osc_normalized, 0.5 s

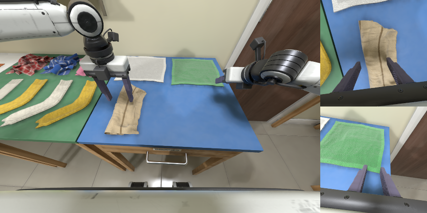R 561 -297 852, 70 -3 -71, -5 -100 0, 39. L 450 163 855, 0 0 -100, -6 -100 0, 78. Base. Head 0 52. Camera 145 0 1182, 62 0 -78, 0 -100 0

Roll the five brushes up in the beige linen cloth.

[0.000, 0.000, 0.000, 0.000, 0.000, 0.000, 0.39, 0.000, 0.002, -0.067, 0.000, 0.000, 0.000, -0.23, 0.000, 0.000, 0.000, 0.000, 0.000]
